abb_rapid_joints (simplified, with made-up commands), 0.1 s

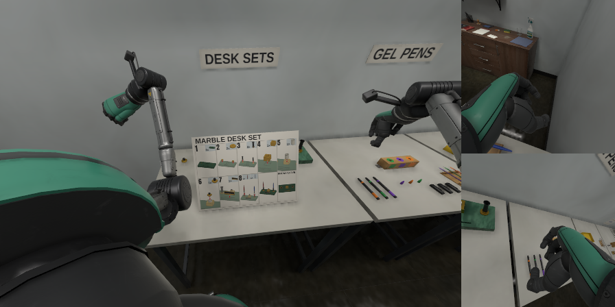R joints 81 -5 -21 26 14 -68 9, 726 -89 269, 0 -1 -100, 100 9 0, 26, tips 16 19 107, 16 76 108, 6 43 75, -10 40 66, -22 39 60. L joints 38 19 38 103 -66 -105 96, 283 683 341, 21 67 -71, 96 -28 1, 23, tips 16 -20 124, 15 -73 125, 6 -43 74, -10 -40 66, -21 -39 60. Torso joints 361. Base. Head 35 38. Camera 82 54 580, 63 45 -63, 57 -82 -1
T_ROB_R: MoveAbsJ [81.1,-5.1,-21.0,26.3,14.1,-68.1,9.3], v10, fine, tool0;
T_ROB_R: g_MoveTo 26.2;
T_ROB_R: Set_thumb [15.9,18.5,106.7];
T_ROB_R: Set_index [16.1,76.0,108.0];
T_ROB_R: Set_middle [6.2,43.4,74.6];
T_ROB_R: Set_ring [-10.0,40.2,66.1];
T_ROB_R: Set_little [-21.5,39.3,59.6];
T_ROB_L: MoveAbsJ [37.9,19.3,37.7,102.9,-66.0,-104.8,95.9], v10, fine, tool0;
T_ROB_L: g_MoveTo 23.0;
T_ROB_L: Set_thumb [15.6,-20.2,124.3];
T_ROB_L: Set_index [15.2,-73.0,125.3];
T_ROB_L: Set_middle [6.4,-43.3,73.8];
T_ROB_L: Set_ring [-9.6,-40.2,66.0];
T_ROB_L: Set_little [-21.0,-39.3,59.5];
Set_torso [360.8];
Set_base [0.0,0.0,0.0];
Set_head [35.0,37.6];

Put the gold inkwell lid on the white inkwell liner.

T_ROB_R: MoveAbsJ [81.1,-5.1,-20.9,26.4,14.1,-68.1,9.4], v20, fine, tool0;
T_ROB_R: g_MoveTo 26.8;
T_ROB_R: Set_thumb [16.0,18.4,106.8];
T_ROB_R: Set_index [15.8,76.1,108.0];
T_ROB_R: Set_middle [6.2,43.1,74.1];
T_ROB_R: Set_ring [-10.1,40.3,65.6];
T_ROB_R: Set_little [-21.3,39.3,59.7];
T_ROB_L: MoveAbsJ [37.9,19.3,37.8,102.9,-65.8,-104.7,95.8], v20, fine, tool0;
T_ROB_L: g_MoveTo 23.1;
T_ROB_L: Set_thumb [15.7,-20.1,124.3];
T_ROB_L: Set_index [15.2,-72.8,125.3];
T_ROB_L: Set_middle [6.4,-43.6,73.6];
T_ROB_L: Set_little [-21.6,-39.4,59.0];
Set_base [0.4,-0.6,0.0];
Set_head [35.0,37.5];
